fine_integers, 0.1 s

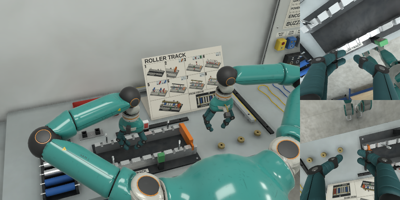R 358 -155 172, 0 1 -100, 17 98 1, 35, tips 0 -26 145, 12 26 146, -12 26 146. L 379 188 148, 1 0 -100, -51 -86 0, 18, tips 0 17 143, 12 -18 145, -12 -18 145. Base. Camera -404 377 1003, 75 -25 -62, -31 -95 0
35781,-15540,17191,-2713,-31265,-169,3499,0,-2638,14483,1152,2576,14644,-1152,2566,14636,37916,18790,14766,30302,-8280,152,1779,0,1695,14317,1152,-1795,14512,-1151,-1792,14512,0,0,0

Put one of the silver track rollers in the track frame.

35784,-15531,17186,-2714,-31265,-158,3503,0,-2725,14472,1152,2514,14642,-1151,2504,14635,39179,23553,13753,31352,-2214,149,2768,0,2324,14524,1152,-2134,14595,-1151,-2131,14595,-3,-12,1
